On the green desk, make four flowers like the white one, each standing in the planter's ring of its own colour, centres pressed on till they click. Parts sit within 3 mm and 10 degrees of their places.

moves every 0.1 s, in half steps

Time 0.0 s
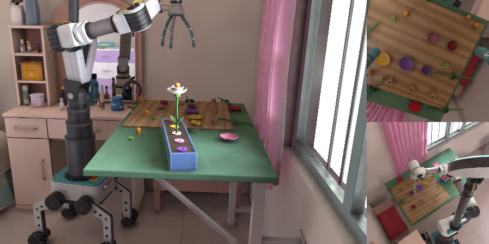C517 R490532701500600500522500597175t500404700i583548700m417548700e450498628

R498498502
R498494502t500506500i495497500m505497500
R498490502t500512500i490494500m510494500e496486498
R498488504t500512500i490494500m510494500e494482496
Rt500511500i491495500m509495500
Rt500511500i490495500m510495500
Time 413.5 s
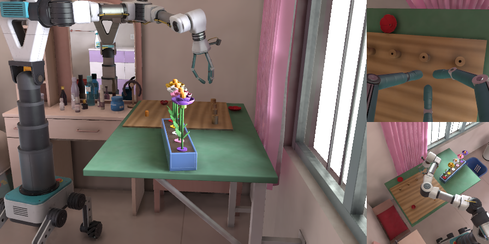C517 R530570657524594523461531413021t500483700i515508699m485509699e445490704

R586574626499440466500
R586578626497442464500
R585582624497444464500
R585586620495448464500
R583590614495452466500
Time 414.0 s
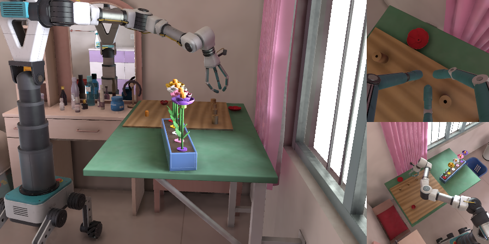C517 R548585682533589532504532406021t500483700i515508699m485509699e445502704

R574586601496460470500
R564580583496468474500
R549564561499478482500
R533548542499486488500
R520528521
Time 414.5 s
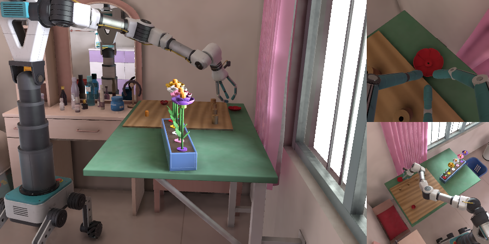C517 R561600698538584537529528408021t500483700i515508699m485509699e447514697

hold
R500502502
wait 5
R494496498
hold
hold
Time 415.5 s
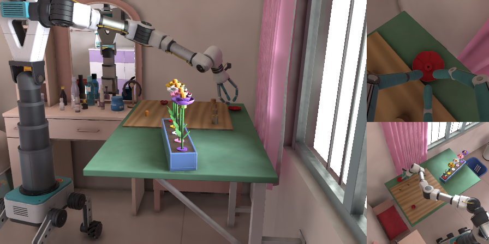C517 R563602700539584538530527409021t500483700i515508699m485509699e447516696

hold
R496514502500506500500
R500532506500510500500
R503548510500510500500
R505550510500508498500
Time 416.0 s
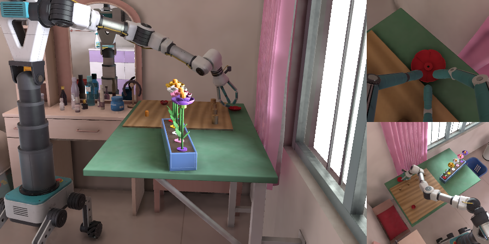C517 R564607701540584536526527407021t500483700i515508699m485509699e447518695

R505542508
R505530508
R502516506
hold
hold
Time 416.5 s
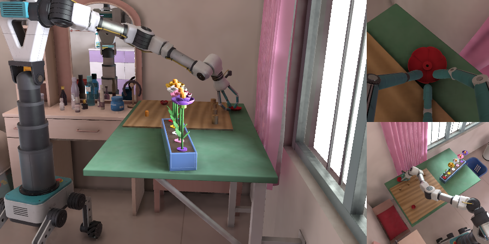C517 R565612702542584535525527407020t500483700i515508699m487507698e447522692

hold
Rm497502502
Rt500503500i498499500m500500501
Rt500505500i496498500m502499501
R496504502t500505500
Rt500505500i496498500m502499501
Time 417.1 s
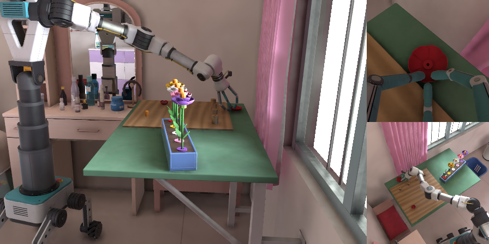C517 R565613702542584535525527407012t500488700i511506699m490506699e447523691

Rt500505500i496498500m504498500
R494496498t500505500i496498500m499500500
Rt500506500i496498500
Rt500506500i495498500
hold
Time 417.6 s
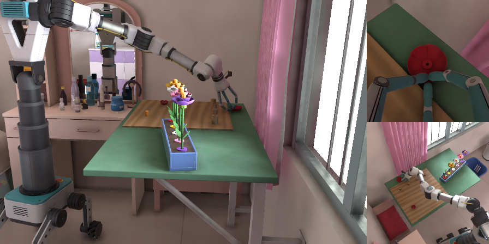C517 R565613702542584536525527407004t500495700i507503700m489506699e447523691

Ri495498500
Rt500505497i494497497m505497498
Rt500509496i489494495m510494497
Rt500509496
Rt500507497i491495496m508495497
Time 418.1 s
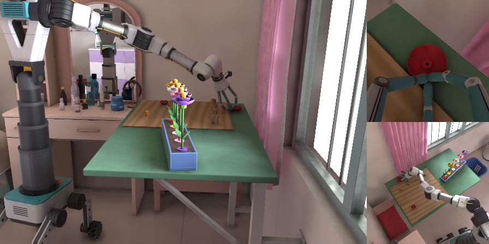C517 R565613702542584536525527407001t500497699i505503699m491506699e447523691

R494498498t500506498i493496497m506496498
R496500498
hold
R496500500
Rt500507498i492496497m507495497
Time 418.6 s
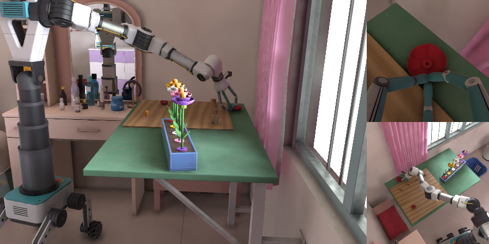C517 R565613702542584536525527407001t500497699i506503699m490506699e447523691

Rt500507497i491495496m508495496
Rt500508497i490494495m509494496
hold
Rt500507498i492495497m507495498
Ri492494496m505497498
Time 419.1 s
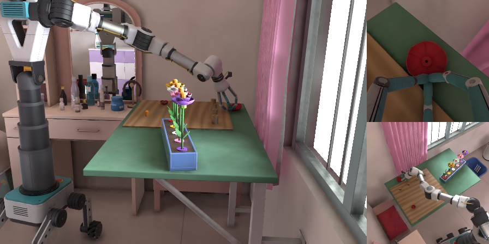C517 R565614702542584536525527407000t500497699i505504699m493504698e447523691

Rt500505498i494495497m503498499
Rt500501499i497497498m501499500
R494494498500498498500t500492500i504501500m495502501
Rt500487500i509504500m492504501
Rt500488500
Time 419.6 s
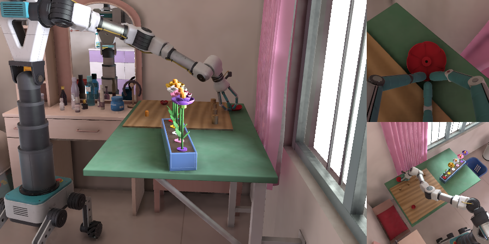C517 R565613702542583536526527407007t500490699i509505699m491505698e447523691

R494496498500498500500m493504501
R494498496i503501500m493504502
R494498496m492504502
Rm491505502
Rm490505503
